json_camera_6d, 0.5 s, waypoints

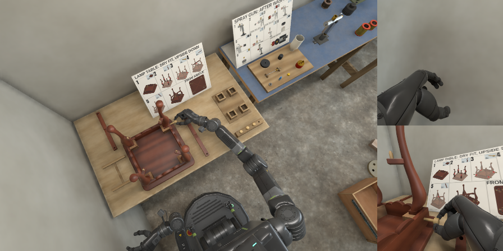R -69 -28 1204, -79 33 52, -44 -89 -12, 5, tips 16 32 124, 16 58 125, 6 45 62, -10 43 56, -22 42 51. L -263 552 976, -90 21 38, 21 -57 80, 54, tips 15 -12 125, 24 -81 126, 6 -82 126, -10 -40 66, -21 -39 60. Base. Camera 1181, 0 -31 -95
{"right": {"position": [-0.069, -0.028, 1.204], "rotation": [-0.423, 0.323, -0.847, -0.445, -0.888, -0.117], "gripper": 0.005, "thumb": [0.016, 0.032, 0.124], "index": [0.016, 0.058, 0.125], "middle": [0.006, 0.045, 0.062], "ring": [-0.010, 0.043, 0.056], "little": [-0.022, 0.042, 0.051]}, "left": {"position": [-0.263, 0.552, 0.976], "rotation": [-0.382, -0.796, -0.469, 0.208, -0.569, 0.796], "gripper": 0.054, "thumb": [0.015, -0.012, 0.125], "index": [0.024, -0.081, 0.126], "middle": [0.006, -0.082, 0.126], "ring": [-0.010, -0.040, 0.066], "little": [-0.021, -0.039, 0.060]}, "base": [0.000, 0.000, 0.000]}

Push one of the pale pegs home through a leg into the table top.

{"right": {"position": [-0.079, -0.023, 1.202], "rotation": [-0.423, 0.322, -0.847, -0.444, -0.888, -0.116], "gripper": 0.000, "thumb": [0.018, 0.050, 0.118], "index": [0.019, 0.043, 0.119], "middle": [0.006, 0.045, 0.062], "ring": [-0.011, 0.044, 0.055], "little": [-0.021, 0.041, 0.051]}, "left": {"position": [-0.263, 0.552, 0.976], "rotation": [-0.382, -0.796, -0.470, 0.207, -0.569, 0.796], "gripper": 0.054, "thumb": [0.015, -0.012, 0.125], "index": [0.024, -0.081, 0.126], "middle": [0.006, -0.082, 0.126], "ring": [-0.010, -0.040, 0.066], "little": [-0.021, -0.039, 0.060]}, "base": [0.000, 0.000, 0.000]}
